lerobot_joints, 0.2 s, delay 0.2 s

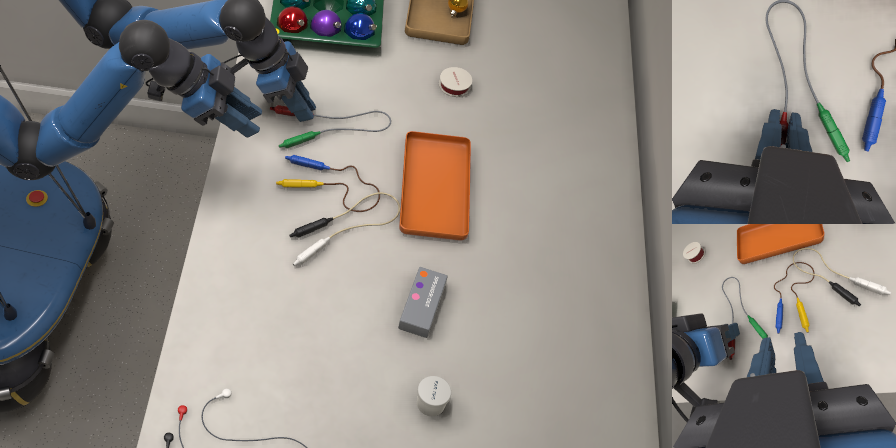R joints -15 30 116 0 -101 7, 641 -71 124, 69 17 -71, 16 -98 -9, 26. L joints -16 37 87 -10 -95 16, 703 76 18, 51 4 -86, 6 -100 -1, 12. Torso joints 467. Camera 950 -1210 1398, -8 60 -79, 97 22 7
{"right_j1.pos": -14.6, "right_j2.pos": 30.5, "right_j3.pos": 116.1, "right_j4.pos": -0.4, "right_j5.pos": -101.4, "right_j6.pos": 7.4, "right_grip.pos": 28, "left_j1.pos": -16.1, "left_j2.pos": 36.9, "left_j3.pos": 87.2, "left_j4.pos": -10.1, "left_j5.pos": -95.1, "left_j6.pos": 15.8, "left_grip.pos": 13, "t1.pos": 466.9}

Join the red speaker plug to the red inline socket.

{"right_j1.pos": -14.6, "right_j2.pos": 30.4, "right_j3.pos": 116.0, "right_j4.pos": -0.4, "right_j5.pos": -101.4, "right_j6.pos": 7.5, "right_grip.pos": 28, "left_j1.pos": -16.1, "left_j2.pos": 37.1, "left_j3.pos": 86.8, "left_j4.pos": -10.1, "left_j5.pos": -94.9, "left_j6.pos": 15.8, "left_grip.pos": 28, "t1.pos": 466.8}
